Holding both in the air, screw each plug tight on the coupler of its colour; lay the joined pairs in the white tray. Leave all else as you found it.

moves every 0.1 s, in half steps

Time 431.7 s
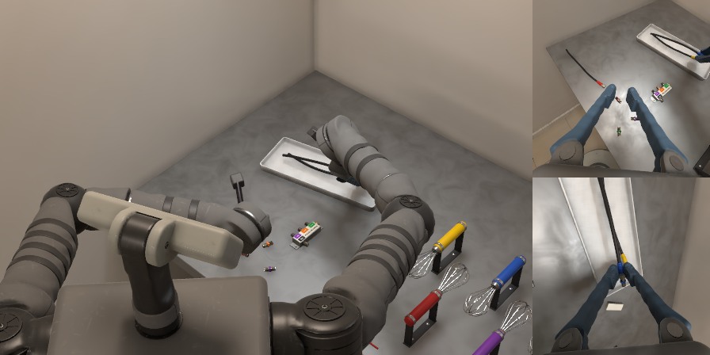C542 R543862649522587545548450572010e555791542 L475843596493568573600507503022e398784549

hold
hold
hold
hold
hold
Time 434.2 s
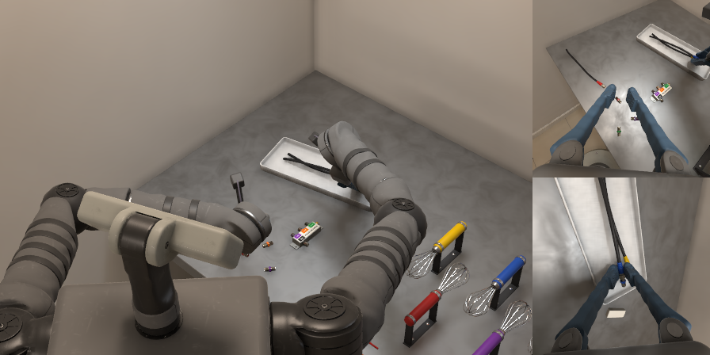C542 R544868651522587545549451572010e551794543 L475843596493568573600507503022e398784549

R503520504
hold
hold
hold
hold
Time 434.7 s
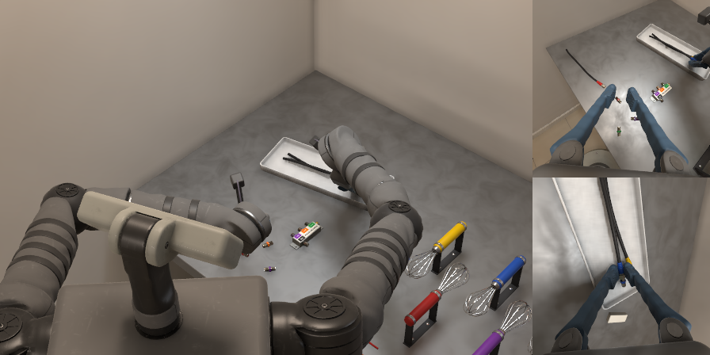C542 R544871651522587545548450572010e550796543 L475843596493568573600507503022e398784549

R500500500500500500510
R500500500500500500507
hold
hold
hold
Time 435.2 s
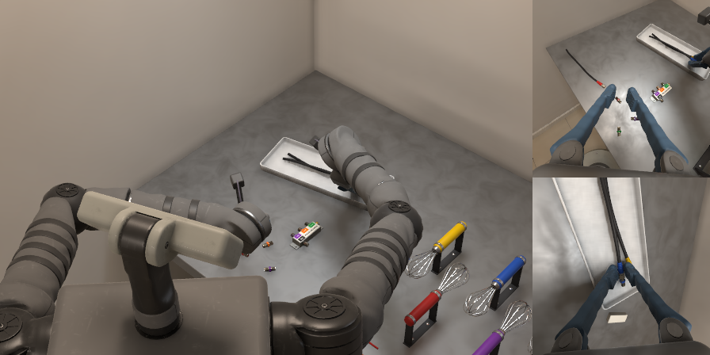C542 R544871651522586545548450572016e550796543 L475843596493568573600507503022e398784549

R498500499
R497494496 L500502500498496499500
R492478489 L501508503494486495500
R481458480498500504500 L500518504487472490500
R461434466496500509500 L501534507479452484500
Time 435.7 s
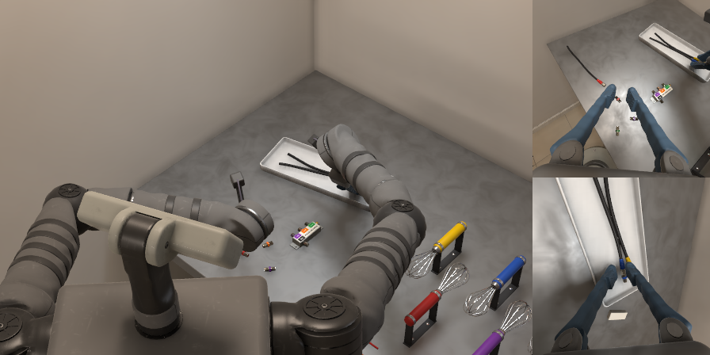C542 R543868650522587545549450572017e552794542 L475844597490570571600505508022e399785549

R435420454486498516500 L498550508474432479500
R411412445473494525500 L500566509471412477500
R392414438461492532500 L500576509473404478500
R378420436449488538500 L500580509475406484500
R368428434445486538500 L502576505481420489500
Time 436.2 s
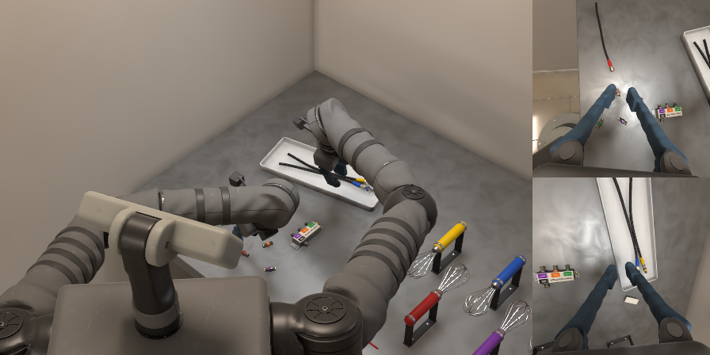C542 R527853640507595530552471580017e555784543 L475856599469583546581498558022e416790545

R364438436444482531500 L501566503487442494500
R377452447451484519500 L499548502495464497500
R401468460467486504500 L500530500
R432482475480490495500
R462492487491494491500
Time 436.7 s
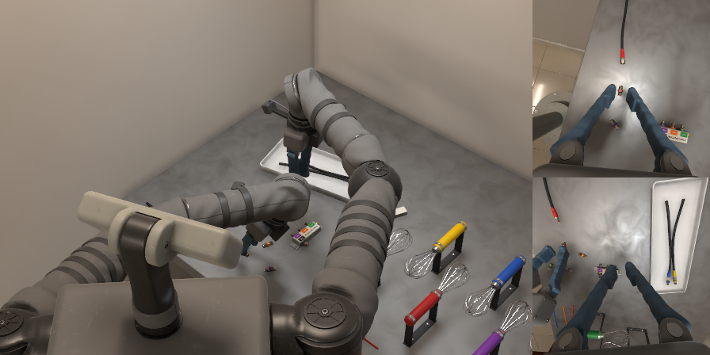C542 R506844630494600503546500589017e539777551 L475865599461587531562500578022e429794540

hold
hold
R498500499
hold
hold
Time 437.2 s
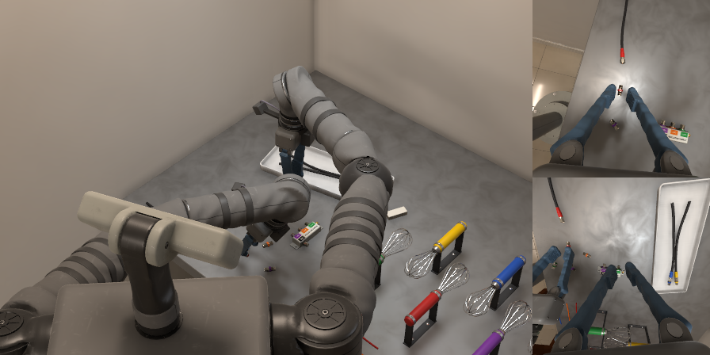C542 R503844630497600501545501589017e536776552 L475866599461586531563500578022e428794540

L496512503500502500500
L491524505500504500500
L489536506
L490538507
L493532506
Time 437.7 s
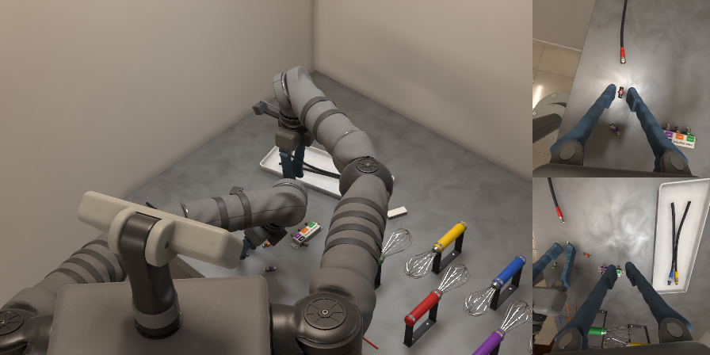C542 R504844630497600501545501589017e536776552 L474870600461586532564500577022e428796540

L496524503
L497514501
hold
hold
hold
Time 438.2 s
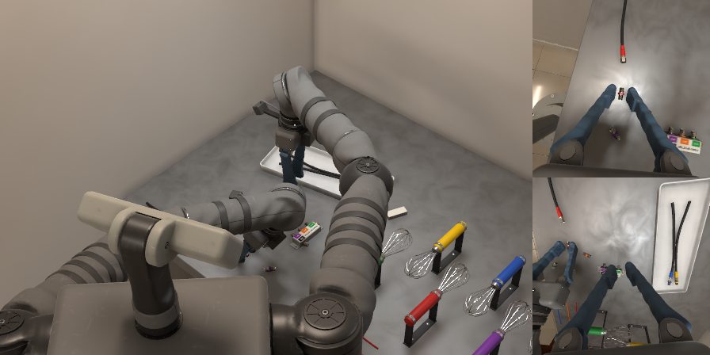C542 R504844629497600501545501589017e536776552 L474872600461586532564500577021e428798539

hold
hold
hold
R500500500500500500505 L500504500500502500490
L500504500500502500490
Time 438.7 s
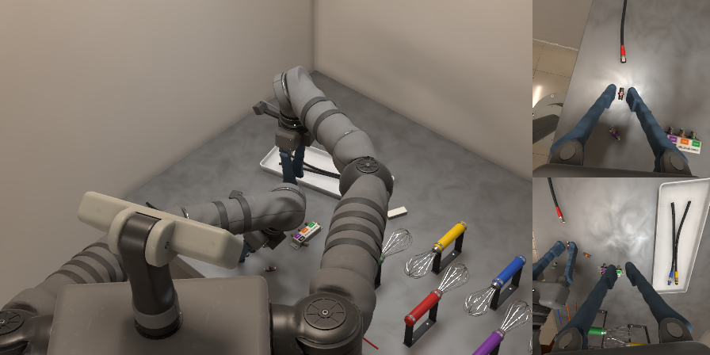C542 R504844629497600501545501589017e536776552 L474872600461586532564500577021e428798539

L500506500500502500490
hold
L500504500500500500482
hold
hold
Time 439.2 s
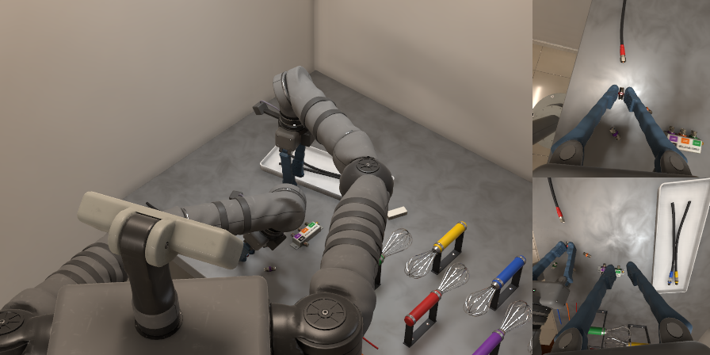C542 R504844629497600501545501589022e536776551 L474873600461586532565500576012e428798539

hold
hold
hold
L497496501
L496482500
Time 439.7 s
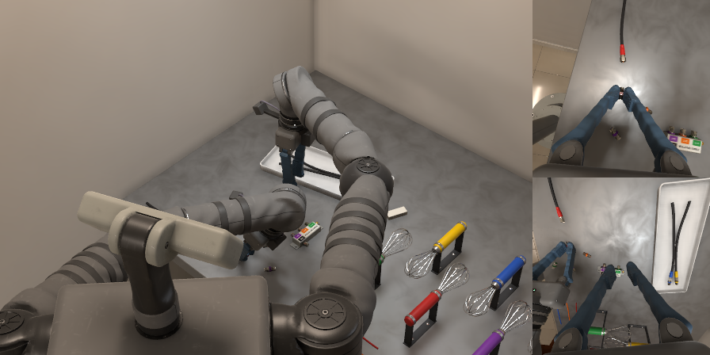C542 R504844629497600501545501589022e536776552 L474873600462586532564500576007e428798539

L487462499
L475440497502498501500
R492502498 L460432492506494496500
R481502493 L444434487515490492500e404464541
R458506487 L435444483522484486500
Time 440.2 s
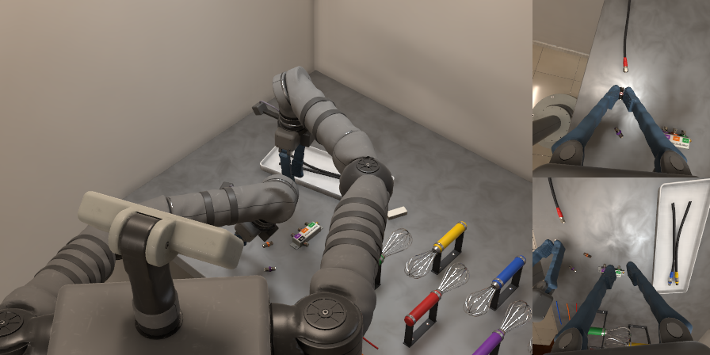C542 R503844629497600501545501589022e536776552 L469863599463586535563496577007e417794544

R431510477500502500500 L430454480529478480500
R406518469 L429464478534474474500
R385524462499502497500 L429470478539472468500
R374530459499502497500e449528509 L427474477542470462500
R366538455499502497500 L427476477544468459500
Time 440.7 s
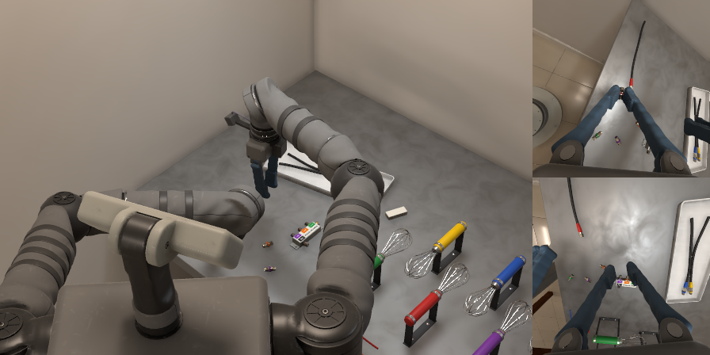C542 R485847623498600501546500589022e531778552 L455855595471582550547467582007e393789549

R366546455499504497500 L428478475544468454500
R371554455 L430480474543468451500
R380564459 L431480472541470446500
R397572465498502499500 L433480473540470444500
R424572473 L436478472538472443500
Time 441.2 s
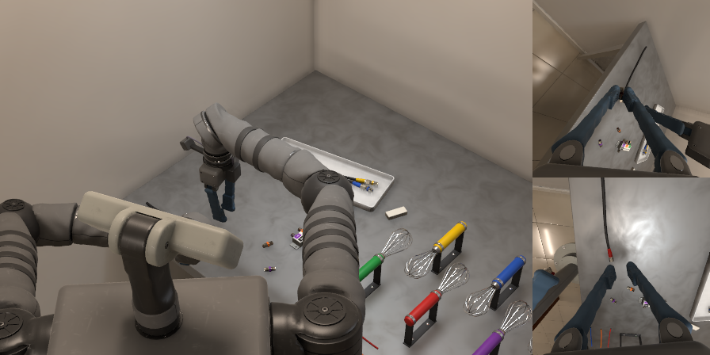C542 R461858615500600500547500588022e517785553 L442851590484572568514434574007e370791545

R450564483 L439474469533474443500
R474548490 L451470468526478448500
L465466470520482458500
L480470477511488472500
hold
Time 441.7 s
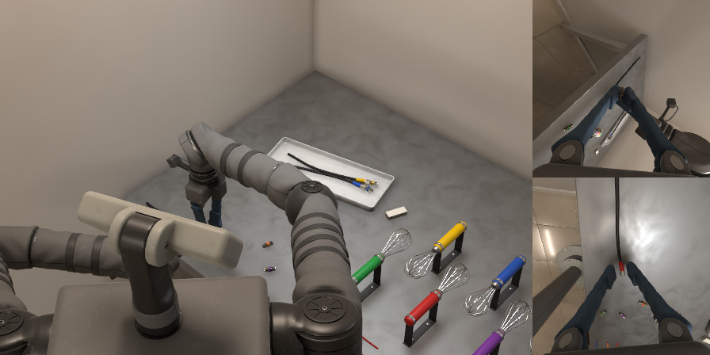C542 R455867613500600500548500588022e511790552 L433846585496562578480423561007e353796537

R500502500 L496490494
hold
hold
hold
R500502500 L500500500
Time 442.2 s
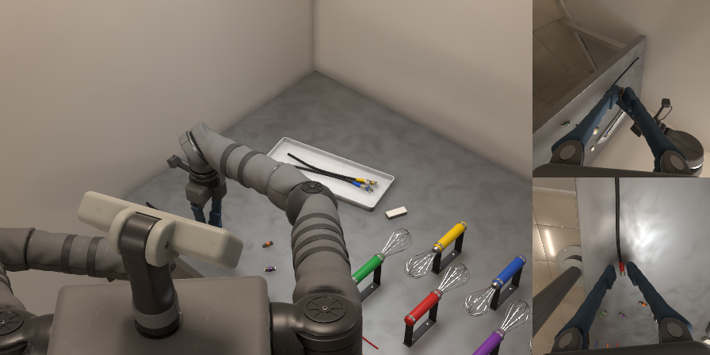C542 R455867613500600500548501588022e511790552 L432844584496562579478423560007e352796537

R500512500
R500524500500498500500
R498536499
R498538499
R498532499
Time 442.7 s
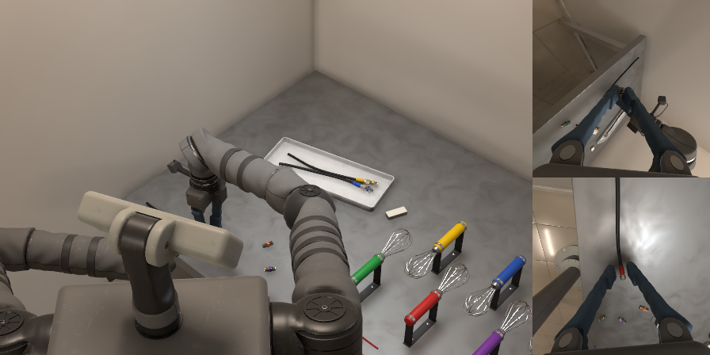C542 R455871613500600499547501588022e510793552 L432844584496562579478423560007e352796537

R500524500
hold
hold
R500506500
hold
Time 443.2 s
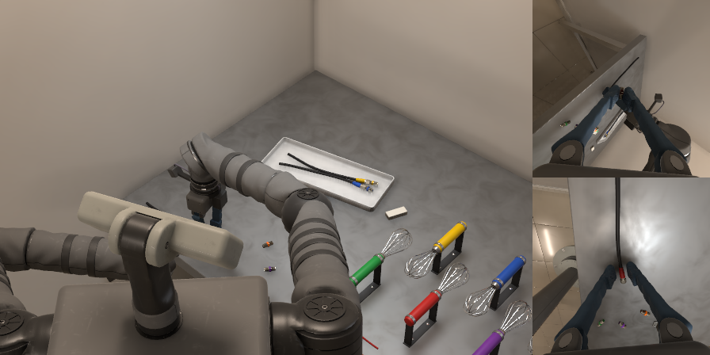C542 R455874613500600500547500588022e509794551 L433844584496562579478423560007e352796537

hold
hold
hold
R500506500500500500490
R500506500500500500490
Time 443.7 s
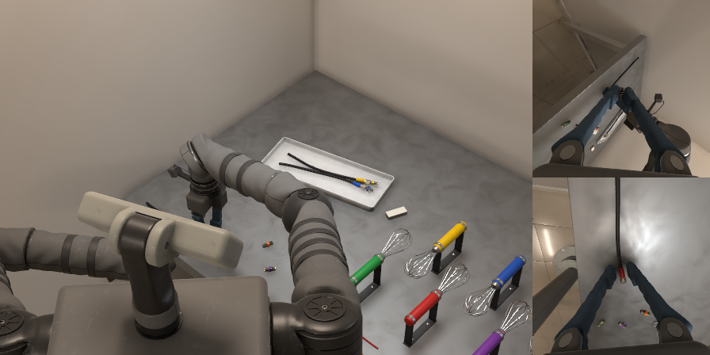C542 R455874613500600500547500588022e509794551 L432844584496562579478423560007e352796537

R500506500500500500490
hold
R500504500500500500485
hold
hold
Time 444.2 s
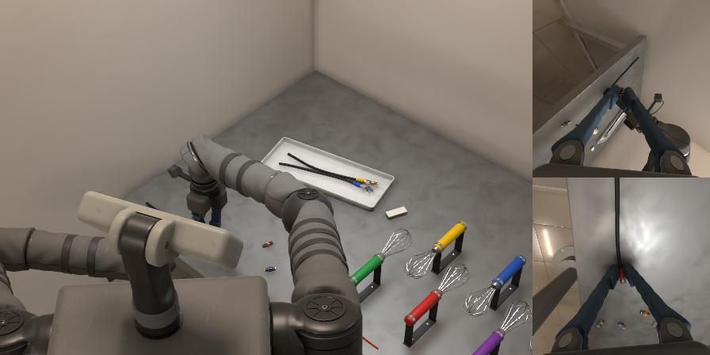C542 R455874613500600500547500588009e509794551 L432844584496562579478423560007e352796537

hold
R501496498
R501480498
R507452499 L505496503503498495500
R516418503 L514486507507494486500
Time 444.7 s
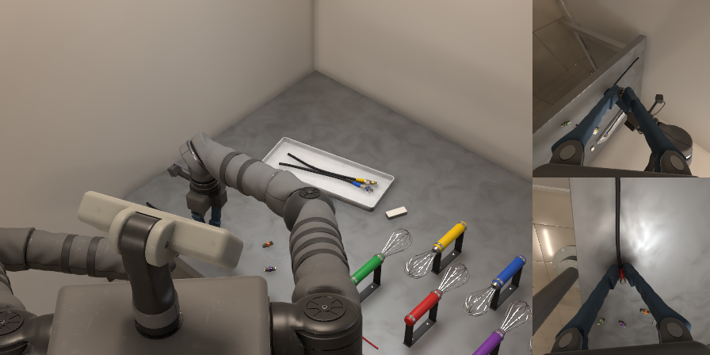C542 R455872613500600500547500588009e511793552 L433844584496562579477423559007e352796537

R531392504500508504500e555450510 L532470513514486469500
R547378504499524511500 L553448523525480447500
R562374505501548521500 L575430533533474425500e531540499
R572376507500576533500 L591416541537472407500e538548498
R576386507496598542500 L600406545538474394500e545552499
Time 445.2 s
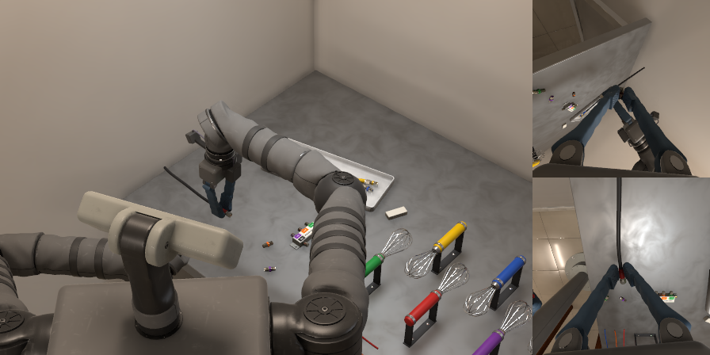C542 R464850614492600503564503577009e527785552 L443835589505549587444429543007e356802537

R576398507490612550500 L609402546538480385500e550552497
R574412508483616556500 L612400548537486378500e553550496
R572422507475616559500 L616400550534494375500e556546498
R569428508468614560500 L618402551530502375500e561542498
R565434506460612563500 L619408552525510375500e564538499
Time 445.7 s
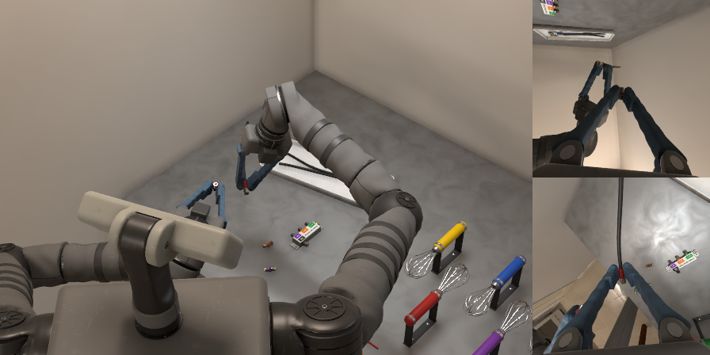C542 R477832615461592510592538512009e552791544 L464816599520516596404486523007e367812537

R562438505452608564500 L618418551521516384500e569532499
R560442504447602566500 L609438546518520400500e568528501
R558444503441598570500 L591458541514520423500e562520500
R555444501434592571500 L570480530509516447500
R547446500434580566500 L547494522505512469500
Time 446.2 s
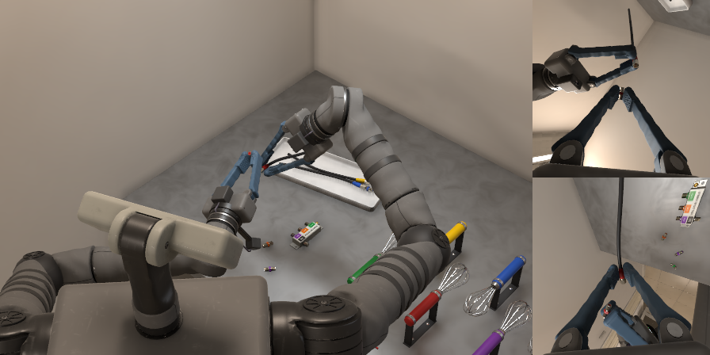C542 R489821616433572517551561439009e563803533 L484804608531488594416542533007e380817537

R537452497442564557500 L529502514
R522462495455546543500 L515504509501504494500
R511474494472528527500
R503484495484514515500
R499492497
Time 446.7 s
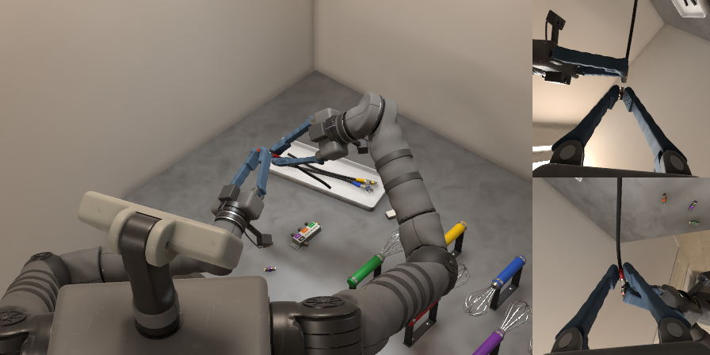C542 R494813615421558521511548413009e565810528 L487805610533485593420547536007e383818537

hold
hold
hold
hold
hold
